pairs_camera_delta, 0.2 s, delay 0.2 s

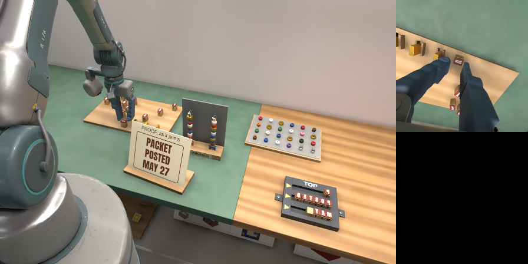R -285 -59 1042, -2 76 65, -97 -17 18, 26. Base. Camera 686, 2 -76 -65

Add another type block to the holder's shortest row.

position x=+1 y=+16 z=+12 rotation rx=+0.1 ry=+0.0 rz=+0.0 | base forward=+0 left=+0 turn_left=+0.0
